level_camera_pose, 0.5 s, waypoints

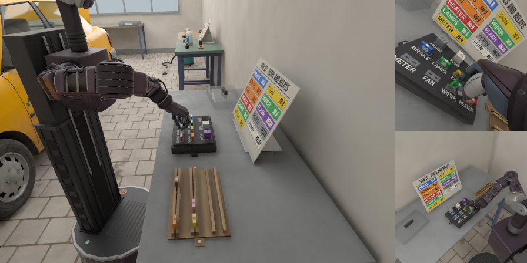R -76 456 811, 3 100 0, 100 -3 2, 4, tips 12 30 104, 20 47 106, 5 48 105, -9 35 47, -18 35 43. Base. Camera 526, -1 51 86, 100 2 0
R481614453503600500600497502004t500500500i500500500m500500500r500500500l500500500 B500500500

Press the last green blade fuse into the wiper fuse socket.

R481616453503600500600497502000t501513495i499494498m500495498
